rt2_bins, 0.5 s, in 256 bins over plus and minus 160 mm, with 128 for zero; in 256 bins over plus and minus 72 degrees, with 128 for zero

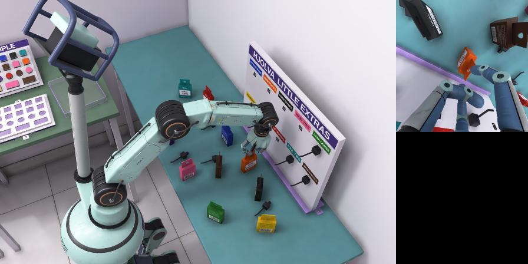R 554 -58 966, -1 12 -99, -11 99 12, 40, tips 0 28 103, 25 14 147, -24 14 147. Base. Camera -35 -839 2231, 26 59 -76, 91 -42 -2

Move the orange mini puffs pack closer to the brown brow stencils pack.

0 127 129 125 127 129 130 177 128 126 133 132 131 128 124 131 128 128 128 128
